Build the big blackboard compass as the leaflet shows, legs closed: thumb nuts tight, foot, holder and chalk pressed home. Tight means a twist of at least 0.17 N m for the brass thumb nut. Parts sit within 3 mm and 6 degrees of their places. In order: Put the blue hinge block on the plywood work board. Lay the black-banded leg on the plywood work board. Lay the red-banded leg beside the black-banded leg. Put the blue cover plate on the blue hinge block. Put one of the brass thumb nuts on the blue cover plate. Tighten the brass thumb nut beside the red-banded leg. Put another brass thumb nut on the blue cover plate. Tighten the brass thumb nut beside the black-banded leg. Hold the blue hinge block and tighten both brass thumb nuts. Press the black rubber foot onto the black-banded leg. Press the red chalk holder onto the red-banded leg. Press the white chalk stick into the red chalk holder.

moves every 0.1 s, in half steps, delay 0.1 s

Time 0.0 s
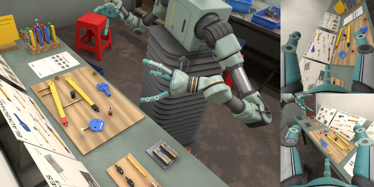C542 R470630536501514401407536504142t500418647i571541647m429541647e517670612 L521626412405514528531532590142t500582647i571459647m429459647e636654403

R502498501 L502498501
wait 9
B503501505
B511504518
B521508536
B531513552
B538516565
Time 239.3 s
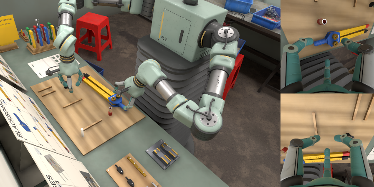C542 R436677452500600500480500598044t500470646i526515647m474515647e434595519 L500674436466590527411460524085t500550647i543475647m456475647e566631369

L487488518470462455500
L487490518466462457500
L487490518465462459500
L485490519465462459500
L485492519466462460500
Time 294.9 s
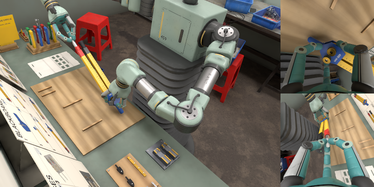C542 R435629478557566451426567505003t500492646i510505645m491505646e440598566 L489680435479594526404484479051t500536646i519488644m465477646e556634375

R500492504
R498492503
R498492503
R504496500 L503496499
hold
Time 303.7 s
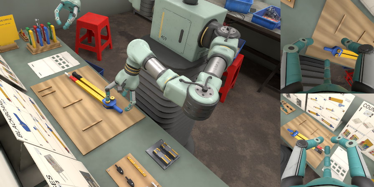C542 R423622498481557420415532543023t500480646i517510646m483510646e470599604 L496660416475597493405474483084t500550646i543475647m456474647e557608368

done
